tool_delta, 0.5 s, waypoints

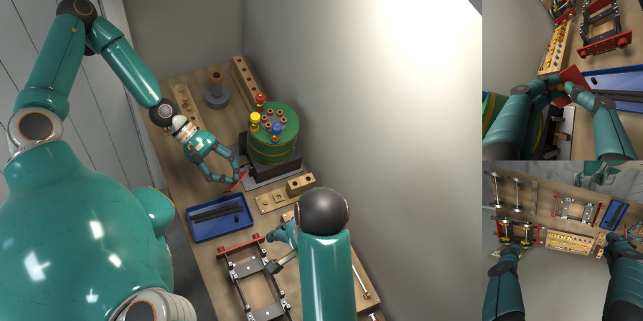R 125 873 273, 1 100 0, -61 1 80, 126, tips 0 -75 146, 12 74 147, -12 74 147. L -1 1140 584, 72 47 -51, -68 60 -42, 1, tips 0 10 145, 12 -10 146, -12 -6 146. Base. Camera 1277, 2 87 48, 100 -2 0

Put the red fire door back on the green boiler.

R500500500i500500500m500500500 L487501525565488467499t500489495i500508497m500508497 B500500500
